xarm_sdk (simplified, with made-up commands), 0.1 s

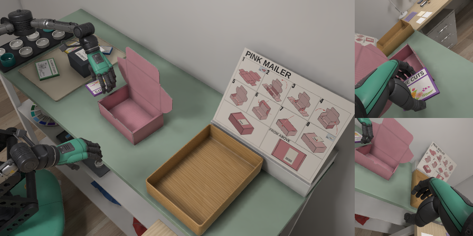R 438 -349 1003, 24 9 -97, 91 32 25, 50, tips 15 14 125, 21 79 125, 4 79 125, -12 80 121, -28 82 109. L 545 61 921, -5 -2 -100, -34 94 0, 70, tips 15 -1 125, 21 -85 125, 4 -88 125, -13 -86 122, -27 -85 109. Base. Camera 508 -1064 1947, 20 63 -75, 95 -31 0
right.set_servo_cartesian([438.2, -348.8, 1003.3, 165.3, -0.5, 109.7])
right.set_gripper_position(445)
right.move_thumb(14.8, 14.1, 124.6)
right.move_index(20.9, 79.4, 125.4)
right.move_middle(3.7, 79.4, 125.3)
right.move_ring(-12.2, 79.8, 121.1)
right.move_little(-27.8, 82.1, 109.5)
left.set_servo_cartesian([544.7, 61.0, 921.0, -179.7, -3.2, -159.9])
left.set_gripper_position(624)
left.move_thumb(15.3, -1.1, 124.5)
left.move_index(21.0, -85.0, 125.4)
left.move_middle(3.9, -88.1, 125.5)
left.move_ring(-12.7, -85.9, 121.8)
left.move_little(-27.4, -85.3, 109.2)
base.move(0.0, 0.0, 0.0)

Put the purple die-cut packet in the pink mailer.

right.set_servo_cartesian([438.1, -348.8, 1003.2, 165.2, -0.5, 109.7])
right.set_gripper_position(443)
right.move_thumb(14.8, 14.5, 124.8)
right.move_index(20.9, 78.8, 125.3)
right.move_ring(-12.2, 79.9, 121.2)
right.move_little(-27.9, 82.1, 109.5)
left.set_servo_cartesian([573.9, 3.3, 918.6, -179.1, -2.5, -156.4])
left.set_gripper_position(491)
left.move_thumb(14.4, -19.1, 124.5)
left.move_index(20.9, -72.6, 124.5)
left.move_middle(3.9, -88.0, 125.5)
left.move_ring(-12.7, -81.5, 121.7)
left.move_little(-27.4, -85.5, 109.1)
base.move(-0.1, 0.0, 0.0)
